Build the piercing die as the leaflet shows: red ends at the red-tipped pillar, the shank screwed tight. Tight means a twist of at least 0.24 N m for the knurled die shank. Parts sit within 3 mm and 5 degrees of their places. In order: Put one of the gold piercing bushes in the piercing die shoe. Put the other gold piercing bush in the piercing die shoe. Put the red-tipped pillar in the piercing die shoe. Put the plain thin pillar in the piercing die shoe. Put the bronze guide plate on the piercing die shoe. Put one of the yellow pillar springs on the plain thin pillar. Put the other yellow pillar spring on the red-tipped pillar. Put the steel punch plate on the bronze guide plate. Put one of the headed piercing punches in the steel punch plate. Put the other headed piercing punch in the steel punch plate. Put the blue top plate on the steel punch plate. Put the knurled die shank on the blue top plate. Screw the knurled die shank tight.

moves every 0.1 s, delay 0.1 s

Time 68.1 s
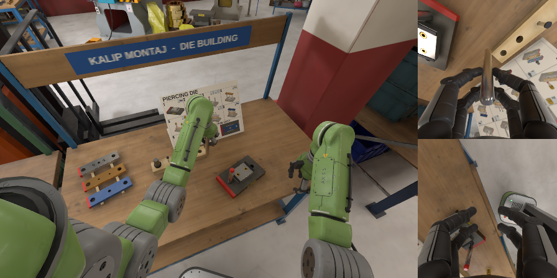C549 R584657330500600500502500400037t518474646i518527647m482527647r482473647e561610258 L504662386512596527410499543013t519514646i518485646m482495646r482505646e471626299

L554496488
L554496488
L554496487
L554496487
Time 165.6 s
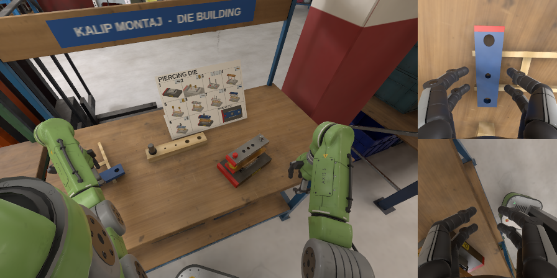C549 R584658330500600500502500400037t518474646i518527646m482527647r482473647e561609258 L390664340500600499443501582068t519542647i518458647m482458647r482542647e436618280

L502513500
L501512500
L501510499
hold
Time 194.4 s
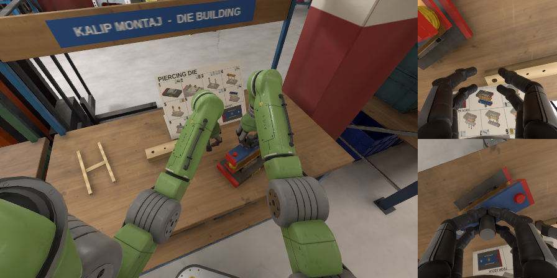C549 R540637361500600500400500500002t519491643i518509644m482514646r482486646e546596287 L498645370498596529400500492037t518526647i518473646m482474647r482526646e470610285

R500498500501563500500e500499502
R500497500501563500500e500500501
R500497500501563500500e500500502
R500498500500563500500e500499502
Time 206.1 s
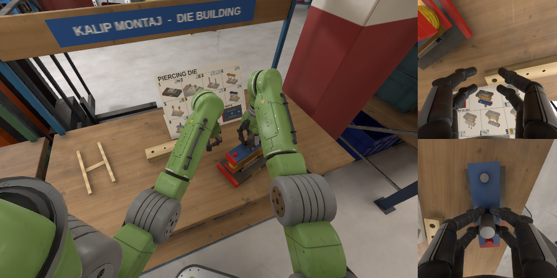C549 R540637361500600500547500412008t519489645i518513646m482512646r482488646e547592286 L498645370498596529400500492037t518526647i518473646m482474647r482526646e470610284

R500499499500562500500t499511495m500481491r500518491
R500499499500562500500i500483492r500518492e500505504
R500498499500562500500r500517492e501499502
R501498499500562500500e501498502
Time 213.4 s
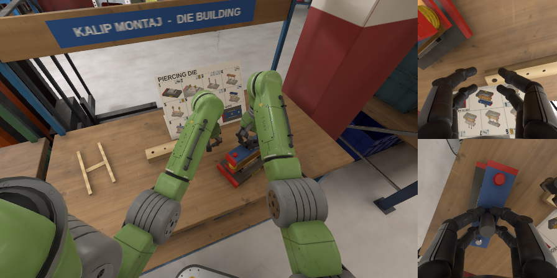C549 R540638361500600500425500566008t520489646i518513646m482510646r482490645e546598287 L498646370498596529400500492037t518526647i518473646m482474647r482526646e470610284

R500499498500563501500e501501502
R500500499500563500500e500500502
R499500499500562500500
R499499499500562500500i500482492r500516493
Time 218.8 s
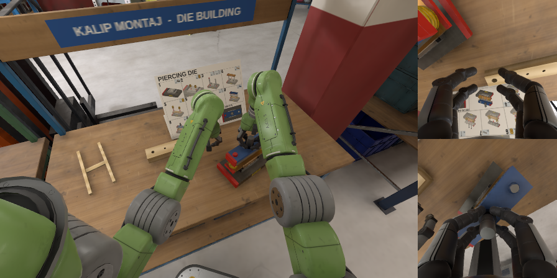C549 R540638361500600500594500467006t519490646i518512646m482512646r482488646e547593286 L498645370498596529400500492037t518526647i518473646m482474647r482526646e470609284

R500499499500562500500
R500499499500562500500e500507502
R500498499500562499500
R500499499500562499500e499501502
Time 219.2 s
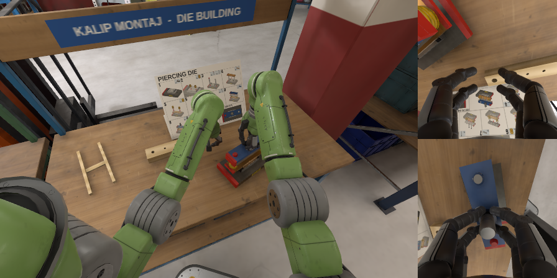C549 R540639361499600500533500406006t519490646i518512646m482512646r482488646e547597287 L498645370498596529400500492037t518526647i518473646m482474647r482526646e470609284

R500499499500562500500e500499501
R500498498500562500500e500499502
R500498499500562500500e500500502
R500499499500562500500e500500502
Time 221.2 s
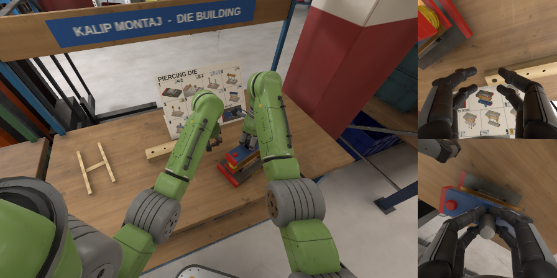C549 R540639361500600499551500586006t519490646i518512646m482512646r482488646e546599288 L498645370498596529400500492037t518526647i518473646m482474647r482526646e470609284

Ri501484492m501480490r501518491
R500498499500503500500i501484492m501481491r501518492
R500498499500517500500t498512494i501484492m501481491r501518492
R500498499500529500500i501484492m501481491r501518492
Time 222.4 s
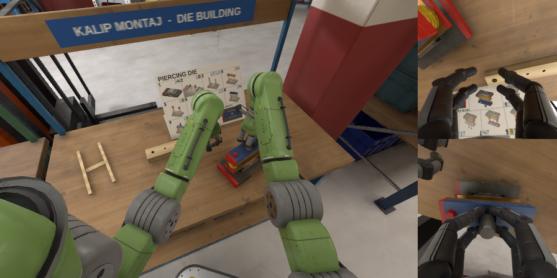C549 R540639361500600500574500568006t519489646i518511645m482512646r482489646e546602288 L498645370498596529400500492037t518526647i518473646m482474647r482526646e470609284

R500498499i502485493m502481491r502517492
Ri502485493m502481491r502517492
Ri502485493m502481491r502517492
Ri502485493m502481491r502517492
Ri502485493m502481491r502517492
Rt499507497i501492497m501490496r501509496
Rt500501500i500499500m500499500r500501500
Rt500499500i500501500m500501500r500499500
Rt500499500i500502500m500501500r500498500
Rt500498499i500502499m500502499
Rt500498499i500503499m500502499r500497499
Rt499491500i500510500m500509500r500491500
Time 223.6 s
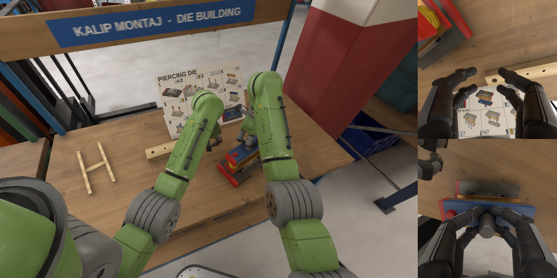C549 R540639361500600500574500567012t519486646i518514646m482515646r482486647e546602288 L498645370498596529400500492037t518526647i518473646m482474647r482526646e470609284

Rt499485500i500516501m500513500r500485500
Rt499488500i500513501m500511500r500485500
Rt500494500i500506501m500506500r500493500
Rt501500500r500499500
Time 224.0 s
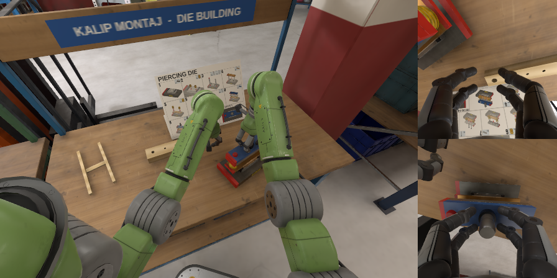C549 R540638361500600500574500567039t518472646i518528646m482526646r482472646e546601288 L498645370498596529400500492037t518526647i518473646m482474647r482526646e470609284

Rt500501500i500499500r500502500
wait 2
R500492498
R500484498
R500478499
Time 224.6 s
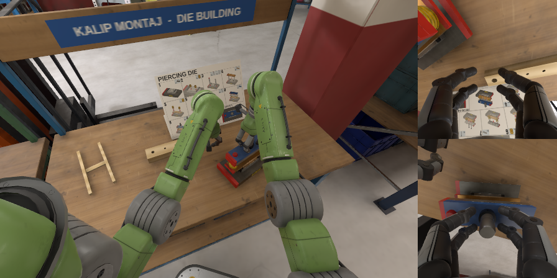C549 R540638361500600500574500567038t518473646i518527646m482527646r482473646e546601288 L498645370498596529400500492037t518526647i518473646m482474647r482526646e470609284

R501475499
R505470498
R510468495
R523476490
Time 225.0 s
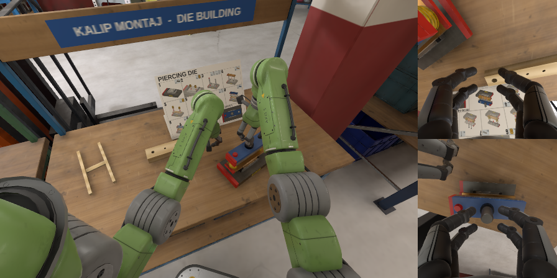C549 R541628361500600500574500567038t518473646i518527646m482527646r482473646e547593289 L498645370498596529400500492037t518526647i518473646m482474647r482526646e470609284

R537487486
R545499483
R546505483
R542508484
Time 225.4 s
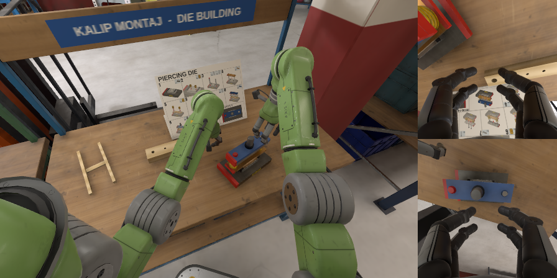C549 R554621356500600501574500567038t518473646i518527646m482527646r482473646e553587284 L498645370498596529400500492037t518526647i518473646m482474647r482526646e470609284

R535507486
R525505490
R516503493
R508501496
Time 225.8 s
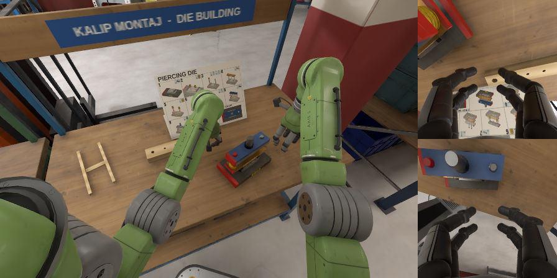C549 R568624351499600501574500567038t518473646i518527646m482527646r482473646e558590279 L498645370498596529400500492037t518526647i518473646m482474647r482526646e470609284

hold
hold
hold
hold
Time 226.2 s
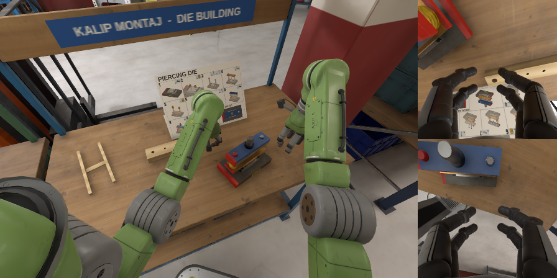C549 R571625350500600500574500567038t518473646i518527646m482527646r482473646e560590279 L498645370498596529400500492037t518526647i518473646m482474647r482526646e470609284

hold
hold
hold
hold
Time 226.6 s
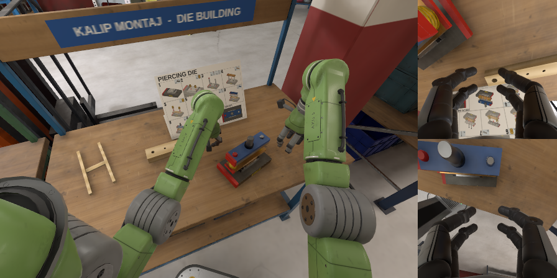C549 R570625350500600500574500567038t518473646i518527646m482527646r482473646e559590279 L498645370497596529400500492037t518526647i518473646m482474647r482526646e470609284

hold
hold
hold
hold
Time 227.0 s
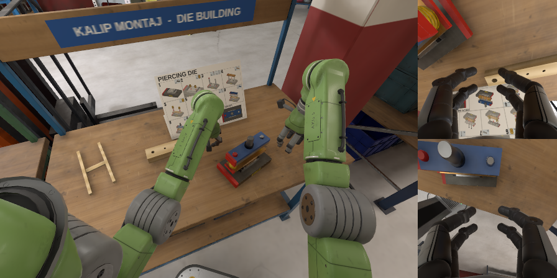C549 R570625350500600500574500567038t518473646i518527646m482527646r482473646e559590279 L498645370498596529400500492037t518526647i518473646m482474647r482526646e470609284

done
